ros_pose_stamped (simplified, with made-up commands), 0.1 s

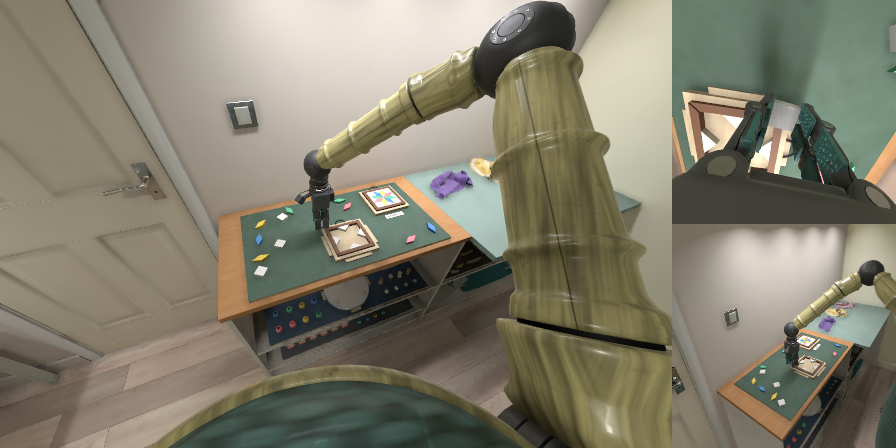R 756 -45 83, 1 1 -100, 100 9 1, 33. Base. Camera 132 -13 643, 73 -10 -68, -14 -99 0
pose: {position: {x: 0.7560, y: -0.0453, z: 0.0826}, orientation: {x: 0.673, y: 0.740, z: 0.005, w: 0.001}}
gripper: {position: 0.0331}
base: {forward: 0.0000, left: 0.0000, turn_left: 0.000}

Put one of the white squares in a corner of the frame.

pose: {position: {x: 0.7414, y: -0.0870, z: 0.0771}, orientation: {x: 0.637, y: 0.771, z: 0.000, w: 0.001}}
gripper: {position: 0.0287}
